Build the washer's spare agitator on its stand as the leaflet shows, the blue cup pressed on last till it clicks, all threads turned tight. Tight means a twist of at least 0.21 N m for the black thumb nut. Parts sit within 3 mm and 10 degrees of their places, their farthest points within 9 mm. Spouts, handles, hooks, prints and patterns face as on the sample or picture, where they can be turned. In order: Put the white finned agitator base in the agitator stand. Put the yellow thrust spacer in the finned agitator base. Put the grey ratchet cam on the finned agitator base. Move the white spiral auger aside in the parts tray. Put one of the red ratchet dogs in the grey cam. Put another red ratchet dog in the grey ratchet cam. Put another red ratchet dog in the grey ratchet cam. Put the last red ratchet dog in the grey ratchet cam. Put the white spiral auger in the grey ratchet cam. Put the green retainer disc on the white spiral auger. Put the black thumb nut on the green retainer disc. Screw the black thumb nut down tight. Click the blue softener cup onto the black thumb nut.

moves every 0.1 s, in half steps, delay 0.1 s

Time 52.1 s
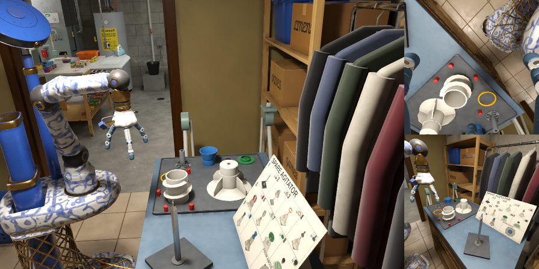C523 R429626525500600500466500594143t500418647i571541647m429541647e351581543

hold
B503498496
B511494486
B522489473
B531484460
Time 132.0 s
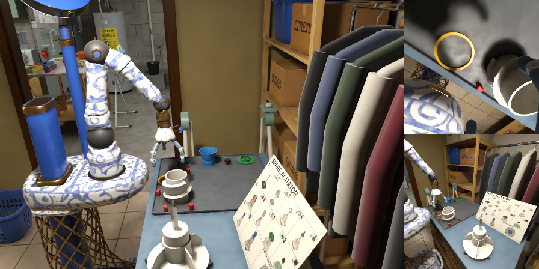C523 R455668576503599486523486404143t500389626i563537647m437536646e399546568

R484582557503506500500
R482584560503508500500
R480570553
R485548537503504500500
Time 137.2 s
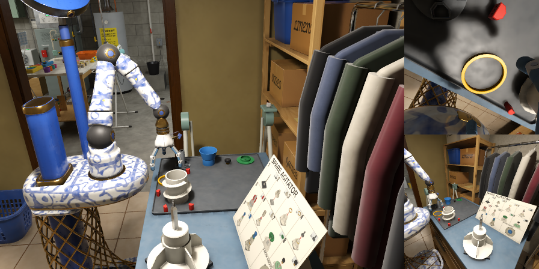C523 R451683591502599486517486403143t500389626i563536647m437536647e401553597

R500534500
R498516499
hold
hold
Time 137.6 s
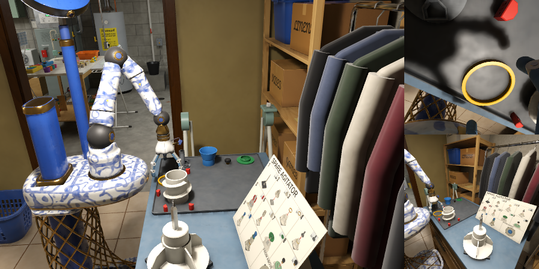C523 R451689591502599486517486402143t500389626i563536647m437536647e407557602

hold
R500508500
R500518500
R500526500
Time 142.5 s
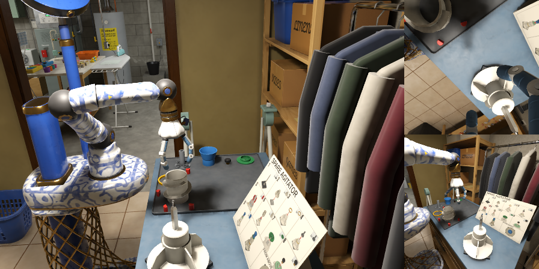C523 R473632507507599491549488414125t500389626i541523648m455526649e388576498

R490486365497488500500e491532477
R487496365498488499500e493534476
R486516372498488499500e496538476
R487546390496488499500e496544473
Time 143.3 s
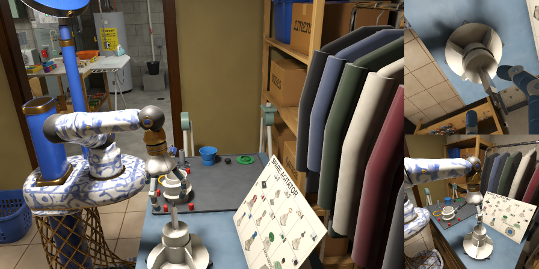C523 R469641462509599491562488423125t500389626i541523648m455526649e386592488

hold
hold
hold
Ri508505499m490506499
Ri510507500m489506499
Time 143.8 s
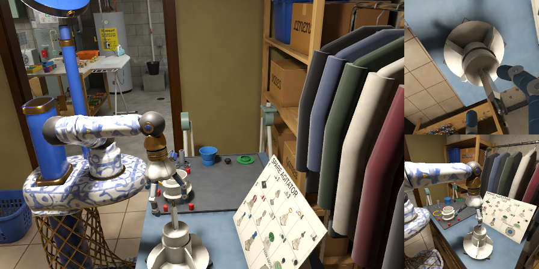C523 R469643461509599491562487423125t500389626i541523648m454526649e385593487

Ri510507500m489506499
Ri510507499m491505498
Ri511506498m492504498
Ri510505498m494503499
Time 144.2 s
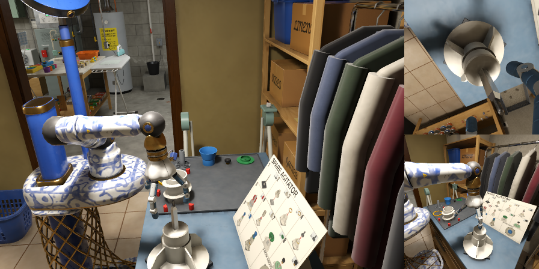C523 R469643461509599491562487423143t500389626i553531648m442534647e385593487

Ri507504499
Ri505503500
Ri503502500
hold
hold
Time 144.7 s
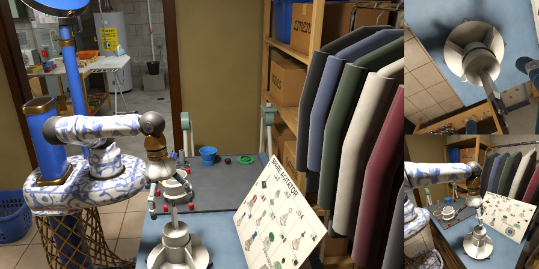C523 R469643461509599491562487423143t500389626i563536647m437536647e385593487

R499500517
R498500537500502500500
R494498567500508500500e482486509
R492498595500512500500e479478513
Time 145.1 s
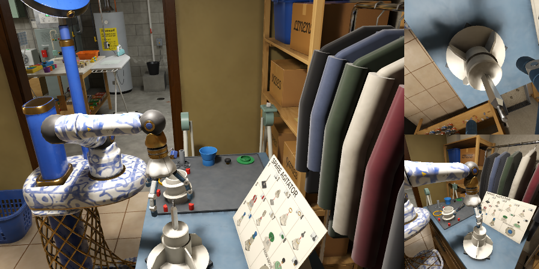C523 R469643467509599490561487422143t500389626i563536647m437536647e384592488

R491498615500512500500e482470519
R490498622500512500500e488466521
R489500626502514501500e497464523
R489500626503514500500e504462524
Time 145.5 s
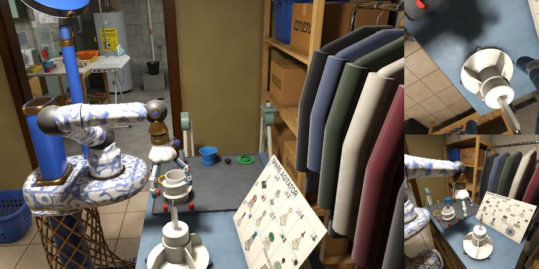C523 R467644490508599488554486417143t500389626i563536647m437536647e381586492

R491498627503514500500e511462525
R490498629502514501500e518460528
R490498629502514501500e526460532
R491500627503512500500e532458534
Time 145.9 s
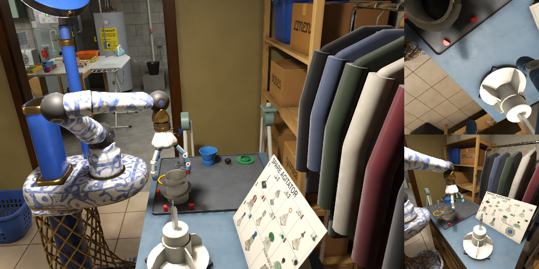C523 R465644516506599487545486412143t500389626i563536647m437536647e383577498

R489504626503512500500e538458539
R488512628503514500500e544456544
R487524626502514501500e552458550
R485536622502514501500e557456557
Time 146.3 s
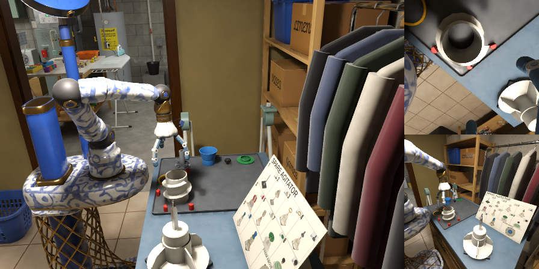C523 R462646543505599487536486408143t500389626i563536647m437536647e391568506

R483550615503512500500e560460565
R479562610503512500500e563460575
R479574602503510500500e568464587
R478584593503510500500e573470597
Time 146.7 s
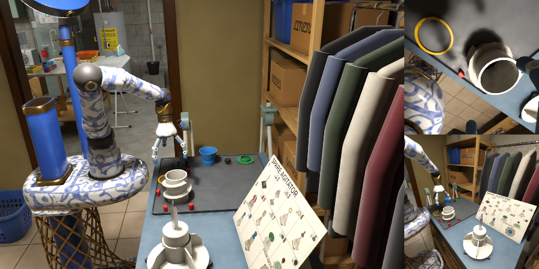C523 R458657566503599486527485405143t500389626i563536647m437536647e404558521

R477594585503510500500e583484597
R476598579501508498500e597506587
R479596573501508498500e606528572
R479588566503506500500
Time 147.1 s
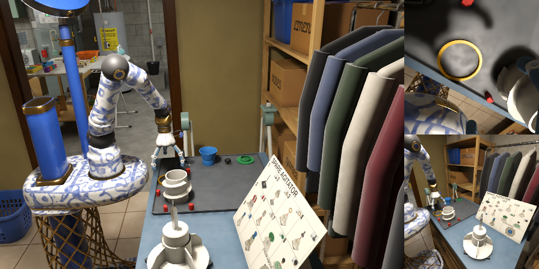C523 R454677582503599485520485403143t500389626i563536647m437536647e422555541

R483564548503504500500
R489540530501504498500
R494518513
R499506504
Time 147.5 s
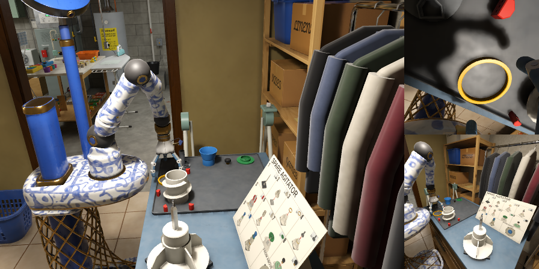C523 R451689591502599486517486402143t500389626i563536647m437536647e439562551

hold
hold
hold
R502494504500494500500
R503488505502486501500
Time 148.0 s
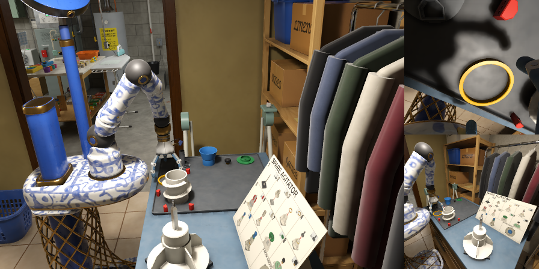C523 R451689591502599486517486402143t500389626i563536647m437536647e440562552

R507476511502476501500
R510466516502464501500
R515454523502452501500
R517446527503442503500
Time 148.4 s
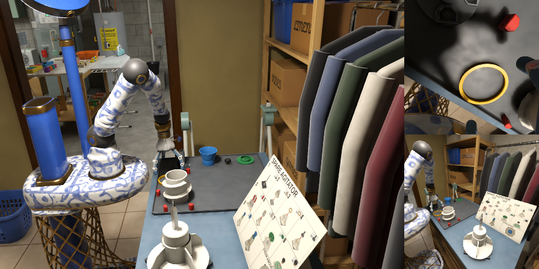C523 R452685594504599487533487407143t500389626i563536647m437536647e437561549

R517442527502438501500
R517444527503440500500
R515450526500448500500
R513460521500456500500
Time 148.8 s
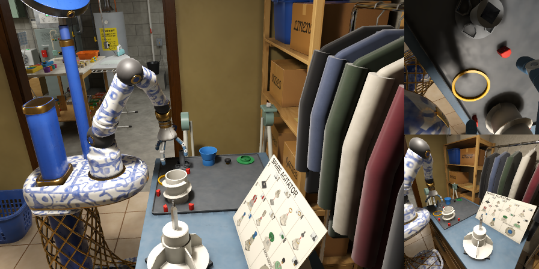C523 R456673599508599492569488429143t500389626i563536647m437536647e433560544

R510472513500470500500e507510479
R506482508500482500500
R503492503500492500500
hold
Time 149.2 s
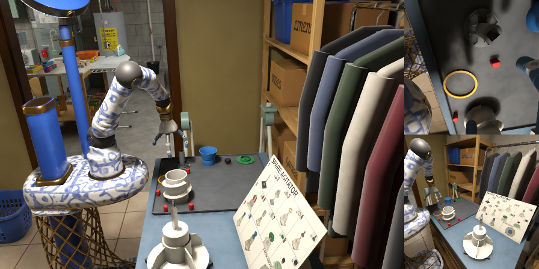C523 R458667603510599494584488447143t500389626i563536647m437536647e434561540

hold
hold
B498498500
B493492500
B487483500
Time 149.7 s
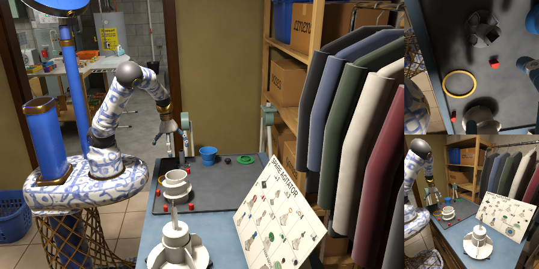C523 R458666603510599494584488448143t500389626i563536647m437536647e434562539

B480474500
B476469500
B473466500
B474467499
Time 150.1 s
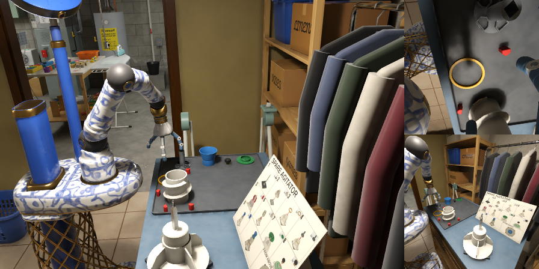C523 R451666593510599494584488448143t500389626i563536647m437536647e427562530

B476470499
B481476500
B487484500
hold
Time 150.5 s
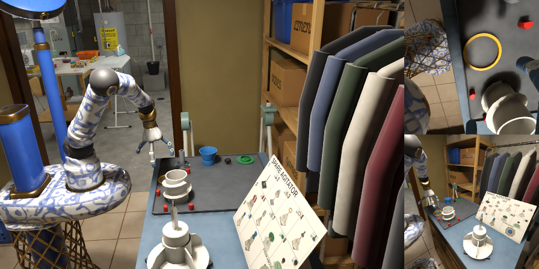C523 R441666579510599494584488448143t500389626i563536647m437536647e417562516

hold
hold
R500510503500494500500 B499499500
R501524506500488500500
